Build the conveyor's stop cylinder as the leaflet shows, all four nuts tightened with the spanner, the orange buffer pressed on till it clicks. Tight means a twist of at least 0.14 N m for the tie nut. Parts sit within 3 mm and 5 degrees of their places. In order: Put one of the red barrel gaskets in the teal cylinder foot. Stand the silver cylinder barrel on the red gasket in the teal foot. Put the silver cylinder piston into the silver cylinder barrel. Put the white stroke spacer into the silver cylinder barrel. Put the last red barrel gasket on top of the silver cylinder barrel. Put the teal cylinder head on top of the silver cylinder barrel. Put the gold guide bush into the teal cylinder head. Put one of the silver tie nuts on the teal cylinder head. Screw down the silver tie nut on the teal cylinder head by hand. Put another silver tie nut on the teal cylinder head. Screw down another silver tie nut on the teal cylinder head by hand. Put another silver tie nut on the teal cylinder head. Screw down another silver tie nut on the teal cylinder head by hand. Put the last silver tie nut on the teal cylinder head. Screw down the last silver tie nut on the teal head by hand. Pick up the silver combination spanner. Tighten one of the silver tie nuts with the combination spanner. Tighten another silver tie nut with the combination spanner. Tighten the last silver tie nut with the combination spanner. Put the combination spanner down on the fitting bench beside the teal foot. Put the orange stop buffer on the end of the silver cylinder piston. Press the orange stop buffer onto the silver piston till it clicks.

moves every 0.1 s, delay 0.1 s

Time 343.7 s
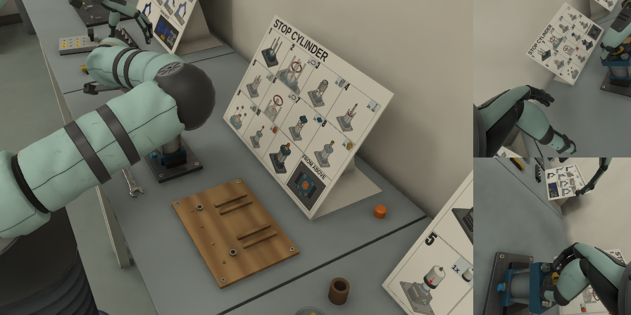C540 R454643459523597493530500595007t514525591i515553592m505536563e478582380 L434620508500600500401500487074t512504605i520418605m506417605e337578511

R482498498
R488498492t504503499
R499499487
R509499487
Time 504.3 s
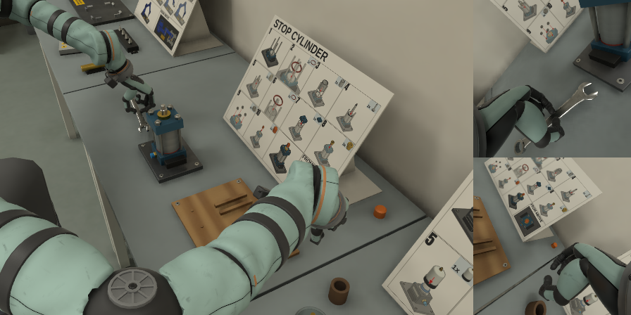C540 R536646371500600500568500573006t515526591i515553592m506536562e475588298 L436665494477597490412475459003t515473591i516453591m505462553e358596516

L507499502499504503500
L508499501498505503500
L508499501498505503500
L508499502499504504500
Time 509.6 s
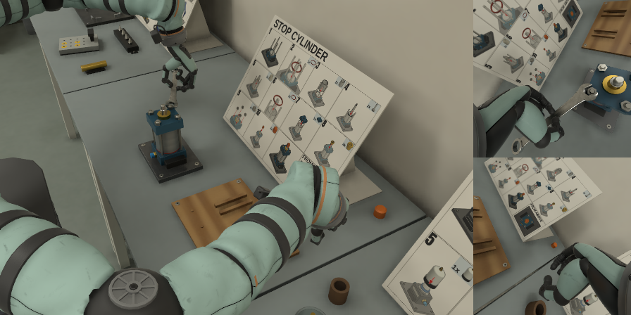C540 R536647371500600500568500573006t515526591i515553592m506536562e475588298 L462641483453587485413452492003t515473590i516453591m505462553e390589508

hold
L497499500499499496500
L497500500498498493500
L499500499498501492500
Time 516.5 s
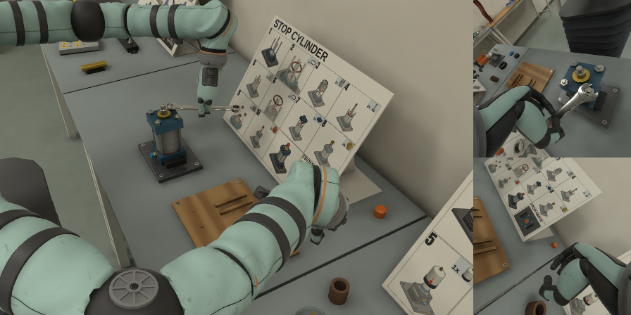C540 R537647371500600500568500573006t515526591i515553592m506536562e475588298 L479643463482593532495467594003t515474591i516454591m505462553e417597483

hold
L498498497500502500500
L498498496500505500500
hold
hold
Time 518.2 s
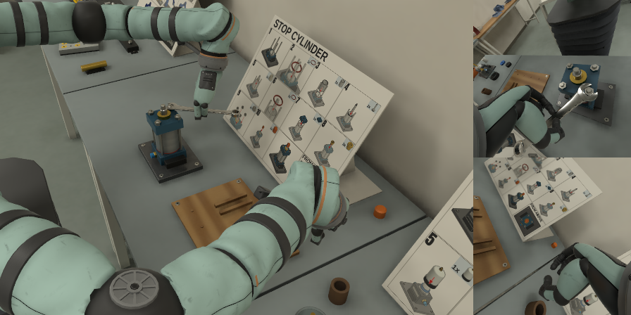C540 R537647371500600500568500573006t515526591i515553592m506536562e475588298 L479643460487593534509467594004t514474591i516454591m505462553e419598482

L499498502499496500500
L499498504500492500500
L499498503500493500500t502492496
L500498501
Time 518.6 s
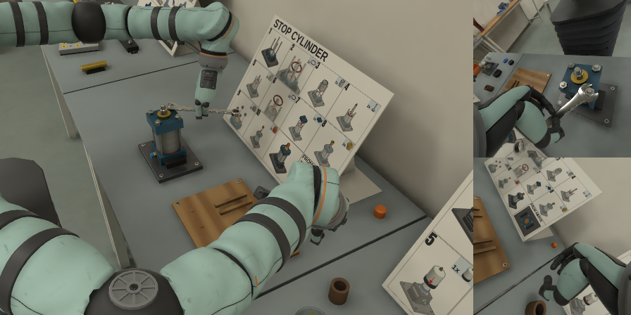C540 R536647371500600500568500573006t515526591i515553592m506536562e475588298 L479643461484593532502467595003t514474591i516454591m505462553e418597482

L501497500
L502497500
L503497499
L503496498
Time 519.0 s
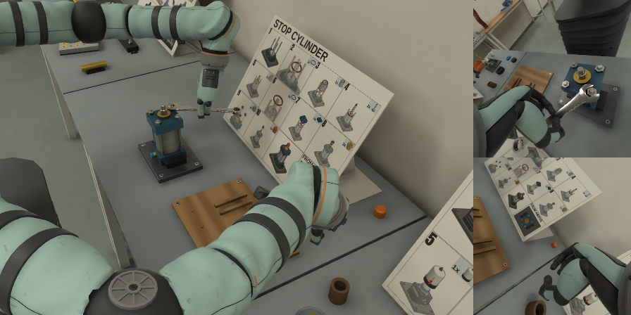C540 R537647371500600500568500573006t515526591i515553592m506536562e475588298 L481643461484593532502468595003t515474591i516454591m505462553e419597481

L502494498
L502492499
L502490499
L502490499
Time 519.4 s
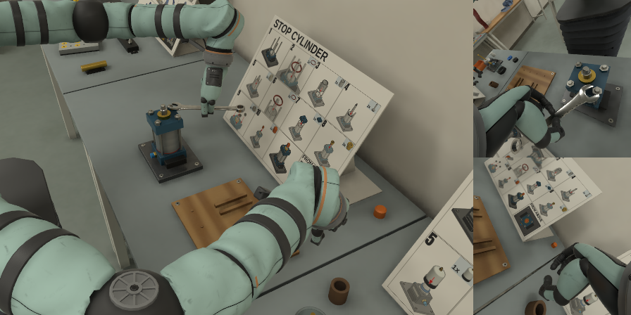C540 R537647371500600500568500573006t515526591i515553592m506536562e475588298 L482641460484593532502468595003t515474591i516454591m505462553e421595479

L500492500501498499500
L499495502501495499500
L498496504501491499500
L498496505501488499500
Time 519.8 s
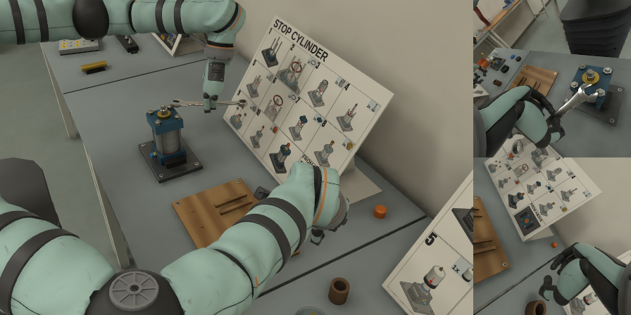C540 R537647371500600500568500573006t515526591i515553592m506536562e475588298 L483638461482593532494466594003t515474591i516454591m505462553e420594480

L498496505501485499500
L497495505502484499500
L497495506502483499500
L497495506502482499500
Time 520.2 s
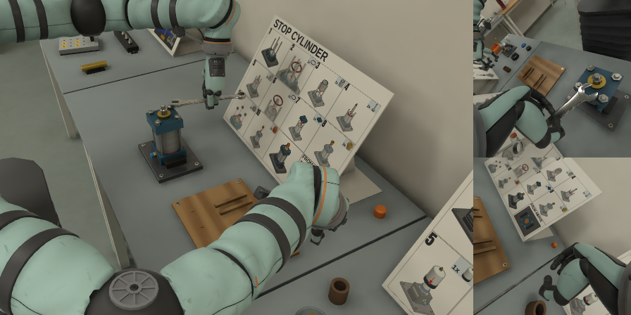C540 R537647371500600500568500573006t515526591i515553592m506536562e475588298 L483637463477592530474464590003t515474591i516454591m505462553e417593485

L496496506502482499500
L496496506502483499500
L496497506502483499500
L495497505502482499500
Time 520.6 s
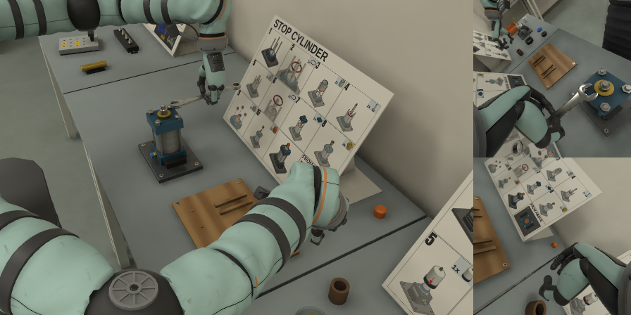C540 R537647371500600500568500573006t515526591i515553592m506536562e475588298 L482636466470592526448462576003t515474591i516454591m505462553e414592489

L495497505502482499500
L495497506502483500500
L494498505502484500500
L494498504502485499500
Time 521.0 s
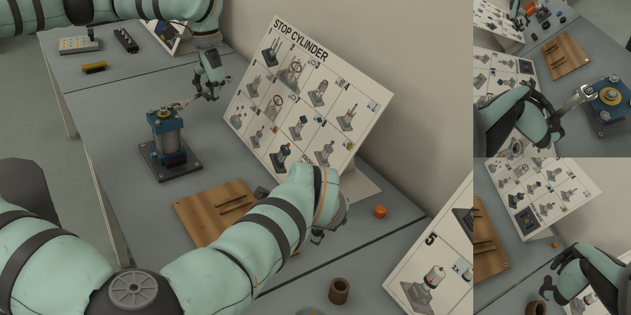C540 R537647371500600500568500573006t515526591i515553592m506536562e475588298 L480636468464591520429460558003t515474591i516454591m505462553e410591494

L495498503501487499500
L496499503501490500500
L497499502501494500500
L497498501500496500500
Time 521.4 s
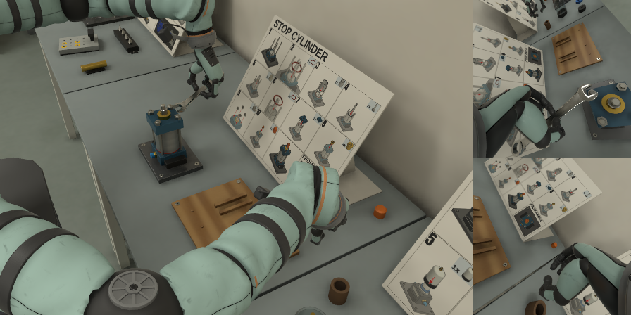C540 R536647371500600500568500573006t515526591i515553592m506536562e475588298 L479636469462591516421459546003t515474591i516454591m505462553e408590496

hold
L498498500500499500500
hold
hold
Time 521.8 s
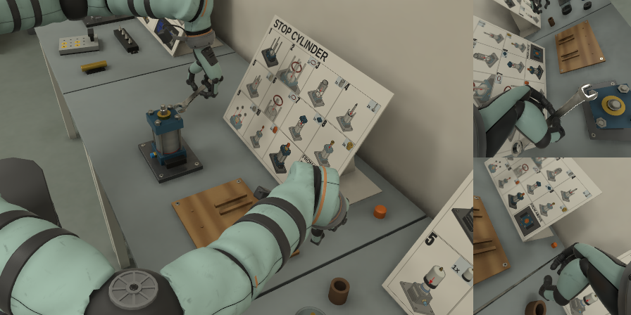C540 R537647371500600500568500573006t515526591i515553592m506536562e475588298 L478636469462591515420459543003t515474591i516454591m505462553e408590496

L499500500500500501500
L499501501500500502500
L498503501501499504500
L498505500501499506500
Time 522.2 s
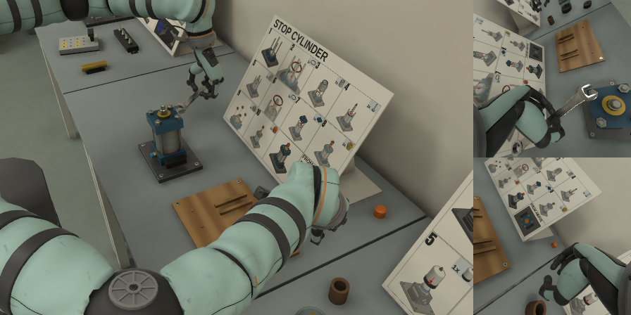C540 R537647371500600500568500573006t515526591i515553592m506536562e475588298 L478637469458590515421456543003t515474591i516454591m505462553e409590495

L498505500500499505500
L499503500500499503500
L499502500
L498501500
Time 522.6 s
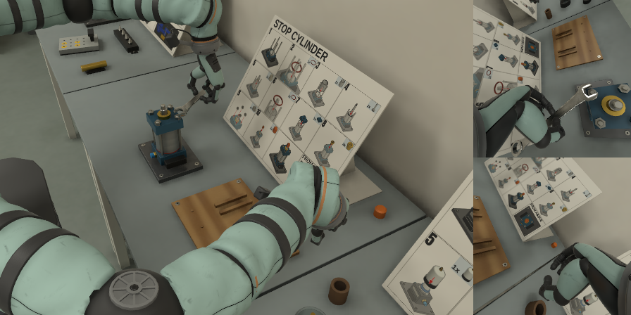C540 R537647371500600500568500573006t515526591i515553592m506536562e475588298 L478639469453587515423451542003t515474591i516454591m505462553e411590493

L498501500
L498502500500500500500
L499502500
L499501500
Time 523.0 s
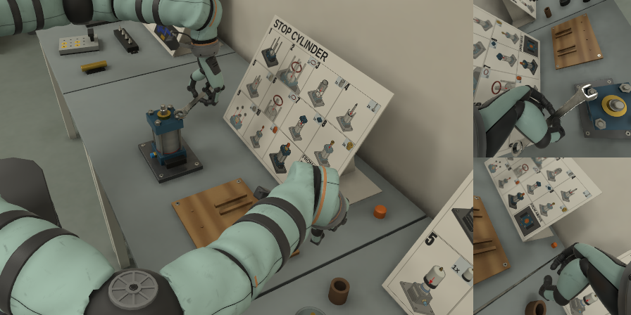C540 R537647371500600500568500573006t515526591i515553592m506536562e475588298 L478641469453587515423451542003t515474591i516454591m505462553e411591493

L498500500
L497500501
hold
hold
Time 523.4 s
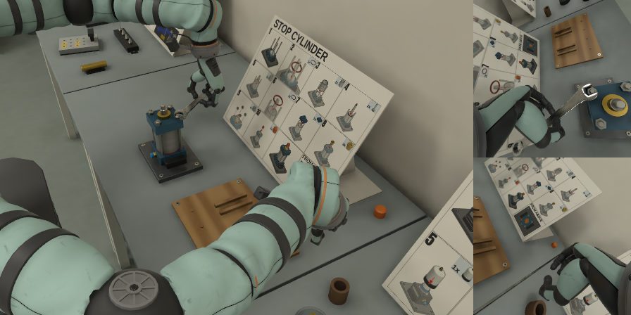C540 R537647371500600500568500573006t515526591i515553592m506536562e475588298 L478641469453587515423451542003t516474591i516454591m505462553e411592493

L498498501
L497499501
L496500501497499497500
L496500501495498495500
L498500500494501494500
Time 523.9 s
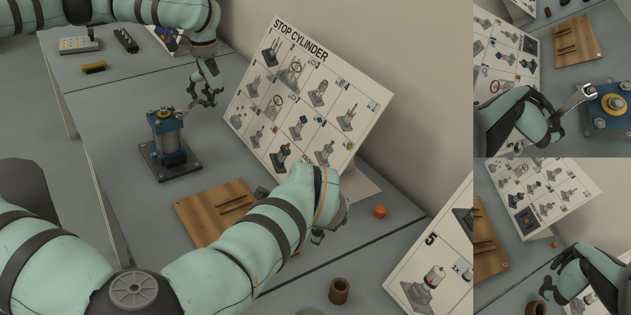C540 R537647371500600500568500573006t515526591i515553592m506536562e475588298 L477642469455589512422455542003t516474591i516454591m505462553e408593496

L500501498494504494500
L499500499495501495500
L496500500496497496500
L496499500497498498500
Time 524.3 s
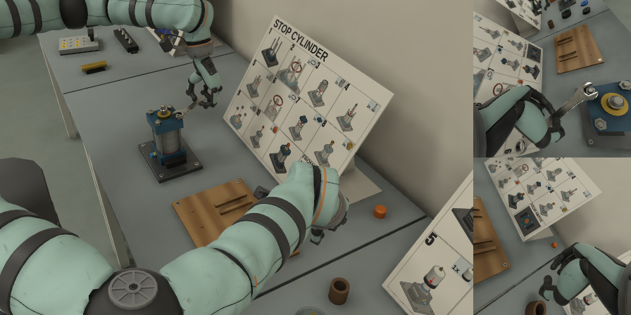C540 R537647371500600500568500573006t515526591i515553592m506536562e475588298 L477643468463593504418466546003t516474591i516454591m505462553e404596498

L497499499499501500500
hold
hold
hold
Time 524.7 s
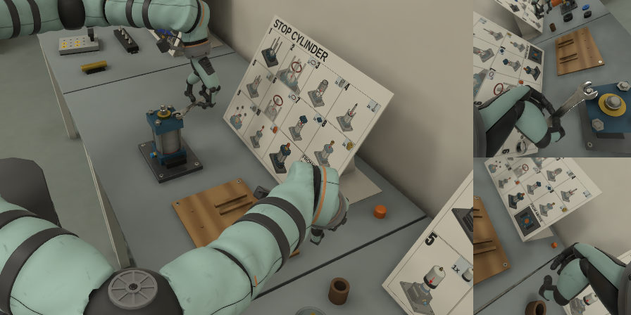C540 R537647371500600500568500573006t515526591i515553592m506536562e475588298 L477643468463593504419466547003t516474591i516454591m505462553e404596498

L499498500504501504500t500492496i500503499
L500498501508501508500
L501497500510501508500
L500497500510501507500
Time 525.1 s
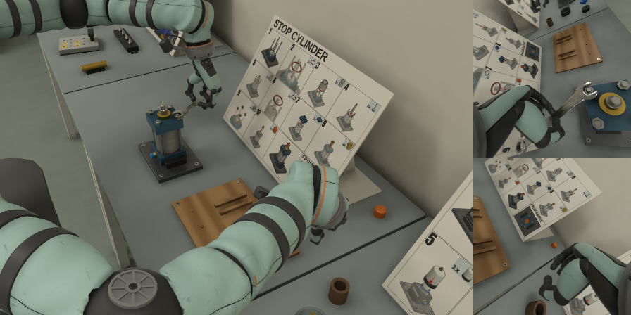C540 R537647371500600500568500573006t515526591i515553592m506536562e475588298 L477643469455588513423454544003t515473591i515453591m505462553e409593494

L499497501507500504500
L499497502504500501500
L498498502503500499500
hold
